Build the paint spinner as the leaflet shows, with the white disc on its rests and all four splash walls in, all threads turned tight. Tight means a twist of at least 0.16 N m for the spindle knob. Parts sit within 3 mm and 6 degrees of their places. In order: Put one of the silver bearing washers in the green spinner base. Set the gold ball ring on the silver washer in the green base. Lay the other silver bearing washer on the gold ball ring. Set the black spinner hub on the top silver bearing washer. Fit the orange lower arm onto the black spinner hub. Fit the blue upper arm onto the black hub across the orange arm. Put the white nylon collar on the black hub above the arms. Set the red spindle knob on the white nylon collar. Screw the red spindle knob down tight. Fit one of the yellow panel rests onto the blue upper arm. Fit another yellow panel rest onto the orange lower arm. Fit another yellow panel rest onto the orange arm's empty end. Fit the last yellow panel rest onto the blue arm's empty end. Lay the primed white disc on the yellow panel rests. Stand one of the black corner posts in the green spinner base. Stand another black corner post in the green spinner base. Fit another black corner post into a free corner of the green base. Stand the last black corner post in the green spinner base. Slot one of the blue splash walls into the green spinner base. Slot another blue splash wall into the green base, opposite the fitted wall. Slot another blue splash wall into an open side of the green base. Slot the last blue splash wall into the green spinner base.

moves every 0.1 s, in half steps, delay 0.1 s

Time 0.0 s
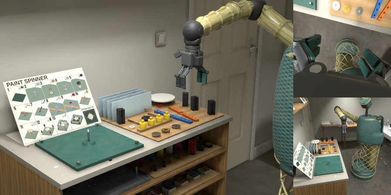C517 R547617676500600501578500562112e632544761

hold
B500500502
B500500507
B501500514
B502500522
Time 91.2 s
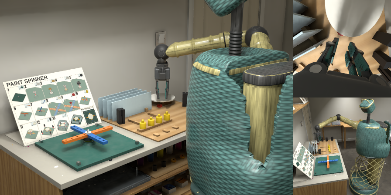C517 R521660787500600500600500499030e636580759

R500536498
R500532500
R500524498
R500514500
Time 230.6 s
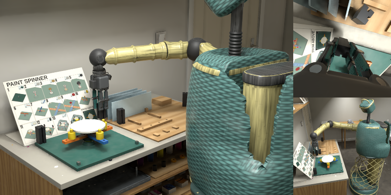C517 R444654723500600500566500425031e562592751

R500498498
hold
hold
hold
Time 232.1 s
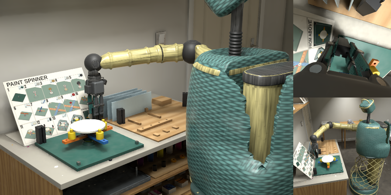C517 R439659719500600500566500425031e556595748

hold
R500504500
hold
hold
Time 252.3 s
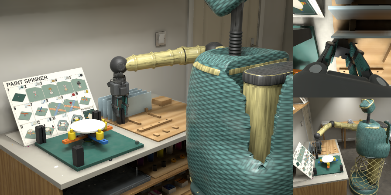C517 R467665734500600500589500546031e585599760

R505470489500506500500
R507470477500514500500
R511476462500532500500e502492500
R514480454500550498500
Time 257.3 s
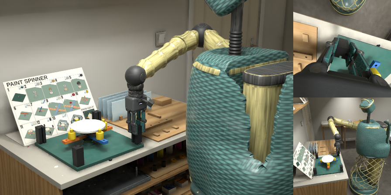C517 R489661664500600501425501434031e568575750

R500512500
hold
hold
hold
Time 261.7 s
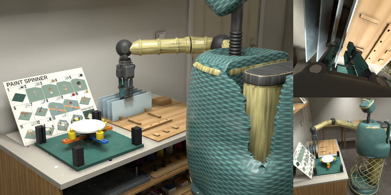C517 R474649756502600498569498428024e593590761

R500530498
R500528498
R500524500
R500516500
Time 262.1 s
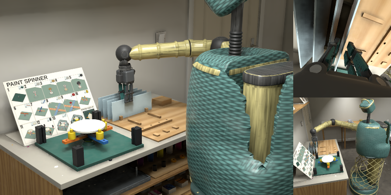C517 R474656756502600498569497428024e593593761

R500508500
hold
hold
R500500500498500500476
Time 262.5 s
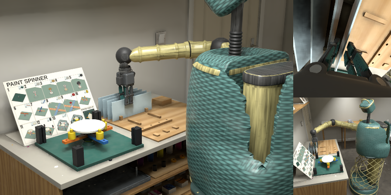C517 R474658756502600498569497428024e593594761

hold
hold
R500498498
hold
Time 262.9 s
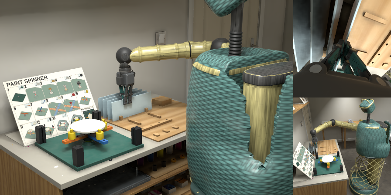C517 R474658756502600497569497428003e593594761

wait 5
R500498498
hold
hold
R500470498
R498442498
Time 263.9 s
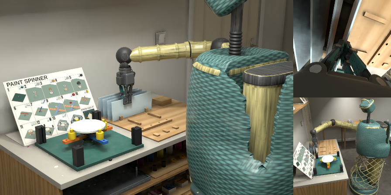C517 R474658756502600497569497428004e593594761

R491420489e487466494
R479416476e477466491
R454422455502502500500e452464484
R429430434
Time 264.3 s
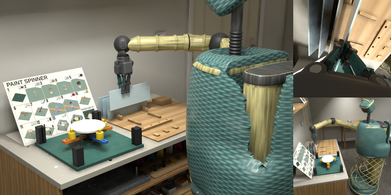C517 R471641752502600497569497428003e591588760

R413450418
R406464411502502500500
R406478409
R406484409e402490456
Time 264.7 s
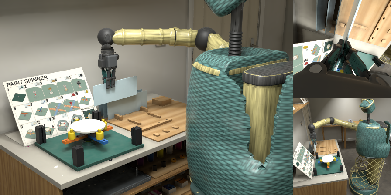C517 R452631735502600499568498427003e573580753

R404486407500500502500e399496450
R404484405e400494444
R404484407502502502500
R406486407
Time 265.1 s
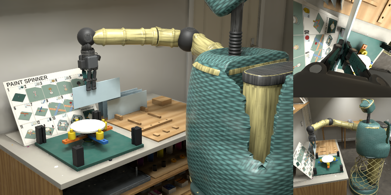C517 R431628715502600499568498426003e551578742

R406492407502502504500
R409500412
R420514423
R436526439500502502500
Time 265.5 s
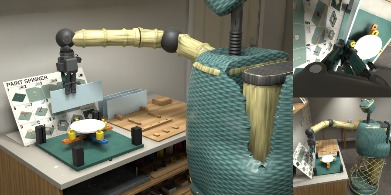C517 R411627695501600500567499426003e530577726

R461532464
R484530486
R498518498
R500506500
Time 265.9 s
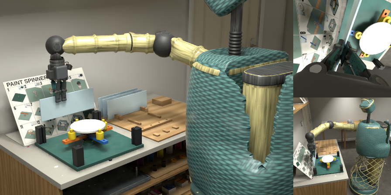C517 R404633688500600500566500425003e521580718

R500500500
hold
hold
hold
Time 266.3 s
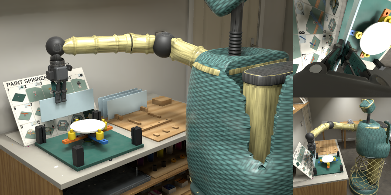C517 R404634688500600500566500425003e521581718

R500498502
hold
hold
hold
hold
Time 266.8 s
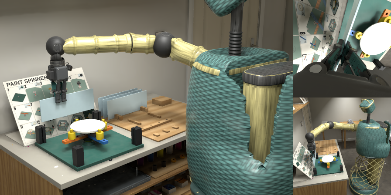C517 R404634689500600500566500425003e521581718

R501508496504500500500
R503516494506498497500
R501518496
R500516498
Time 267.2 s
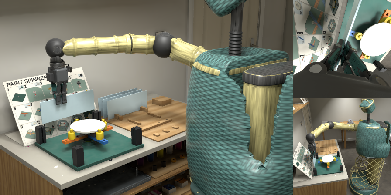C517 R404636688501600502567501426003e521581717

R500512500
R500506500498500502500
R500504500
R502504500498500502500
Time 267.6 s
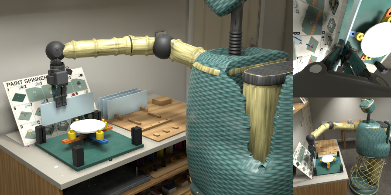C517 R404638688500600501567501426003e521582718

hold
hold
hold
R500514500
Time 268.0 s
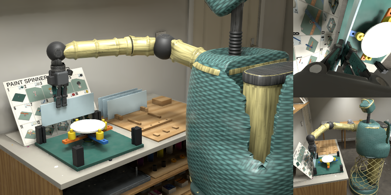C517 R404639688499600501567501426003e521583719

R500532500
R502546500
R502552500
R500552500
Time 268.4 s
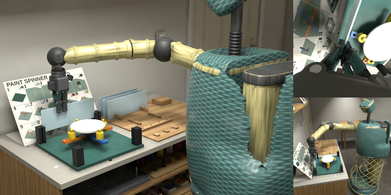C517 R404647688500600501567501426003e521586719

R500548500
R500536498
R502520498
R502508500
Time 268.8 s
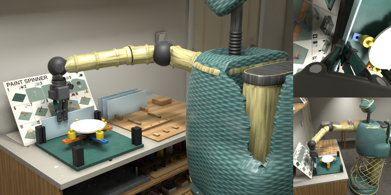C517 R404656688500600501567501426003e521591720

R500502500
hold
hold
R500500500500500500514
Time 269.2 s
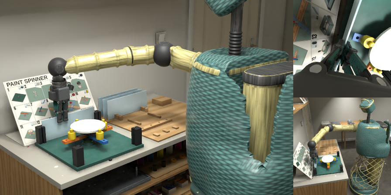C517 R404656688499600501567501426003e521592720

hold
hold
hold
hold
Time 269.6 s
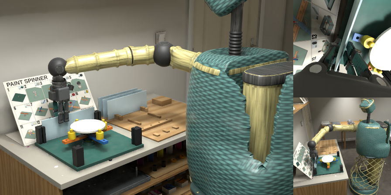C517 R404657688499600501567501426020e521592720

hold
hold
R502486498
R502472498
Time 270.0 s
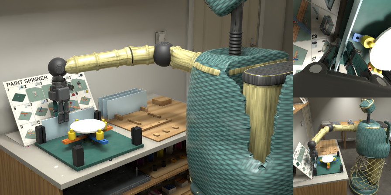C517 R404656688499600501567501426020e521592720

R500458500
R500454504500500500504
R508450515
R520448532e523480519
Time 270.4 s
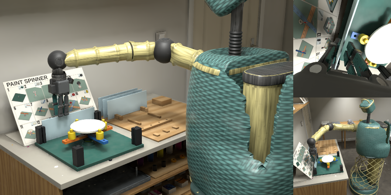C517 R405648688499600501567501426024e521588720

R538456564
R554470592
R562484609500498498500
R566496613
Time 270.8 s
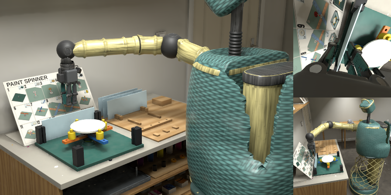C517 R414639704499600501567501426024e530584728

R566502613
R566504615500498500500
R568504615
R568504613
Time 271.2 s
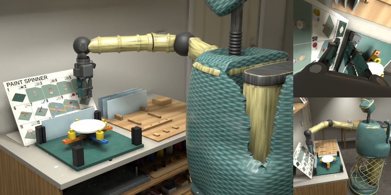C517 R428640728499600501568501427024e546584740

R566504615500498498500e567512540
R566506615e565516536
R566510613
R564510609
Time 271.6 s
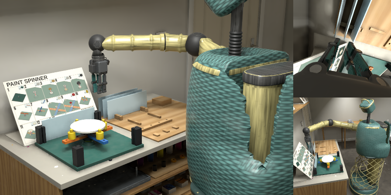C517 R443641753500600500569500428024e562586750

R556512594500498500500
R543518575
R528522551
R516520530
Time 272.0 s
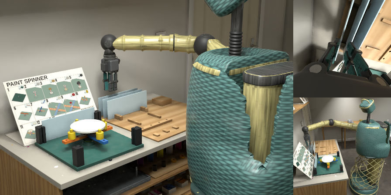C517 R454644772500600500570500428024e573588755

R508512513
hold
hold
hold
hold
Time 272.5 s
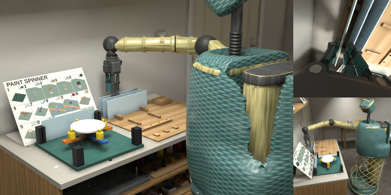C517 R455647775500600500570500428024e574590756

R500500498
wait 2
R498512498498500496494
R498524498495500495500
R498532500
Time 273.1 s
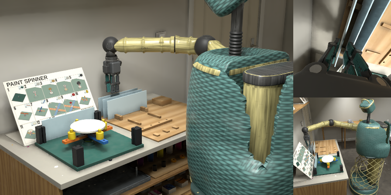C517 R455648774502600499570498428019e574590755

R500530502
R500528500
R500528498
R500524498
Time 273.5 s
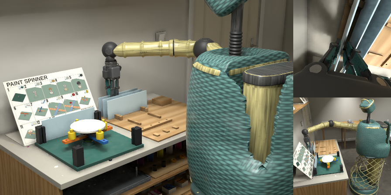C517 R455655775502600498570497428018e572593755

R500516500
R500506500
hold
R500500498500500500482
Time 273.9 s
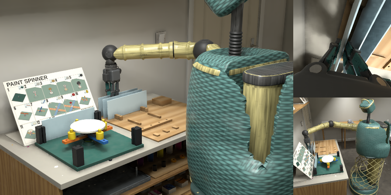C517 R455658775502600498570497428018e572595756

hold
hold
R500498500
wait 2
R500470500
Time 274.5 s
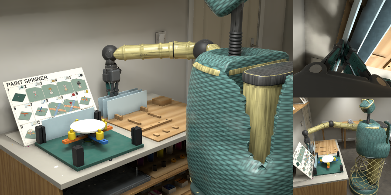C517 R455658775502600498570497428003e572595756

R500440500
R500418496e500468496
R499410488
R499398474
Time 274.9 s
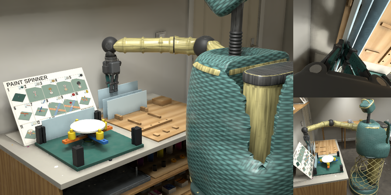C517 R455645774502600498570497428003e573591755

R498392454500502500500
R499402424
R498426398
R498460381
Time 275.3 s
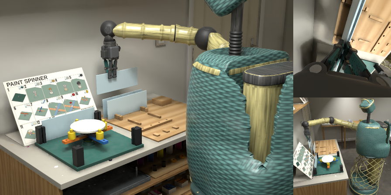C517 R455624762501600498569498427003e573579753

R499484373500500498500
R500502369500502500500e491494495
R500508367
R498510367
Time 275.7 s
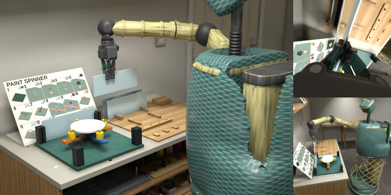C517 R455621735501600499568499427003e573574752

R498508367
R498510365
R498512367500502500500e459494481
R498512369
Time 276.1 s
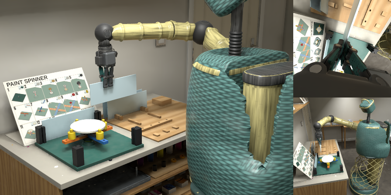C517 R454623706501600499568499427003e568572749

R498512367
R498510367
R498510367
R498510367500502500500e439492461
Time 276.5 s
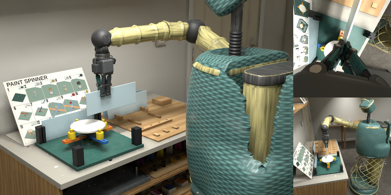C517 R454625678501600500567499426003e558569743

R498510367
R498512369
R499514375
R499518391
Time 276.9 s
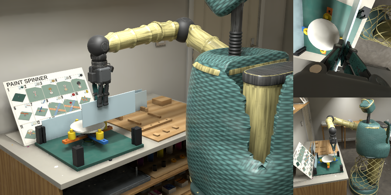C517 R453628650501600500567500426003e544566733

R499522411
R501524439498500502500
R500522466
R501512488
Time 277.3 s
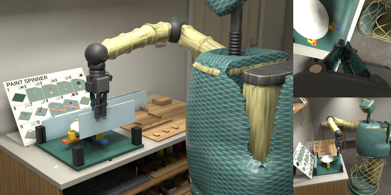C517 R453633633500600500567500425003e533565724

hold
R500500500e498506500
Re498504500
hold
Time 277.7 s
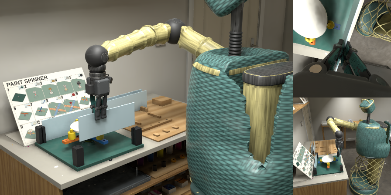C517 R453634632500600500567500426003e532566724

hold
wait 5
R500508498502500498500
R500518496
R500520496502500498500
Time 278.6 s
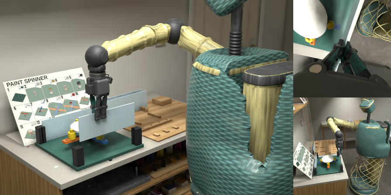C517 R453635632500600500567500426003e532566723

R500516500
R500510500
R500506498
R500506498498500502500
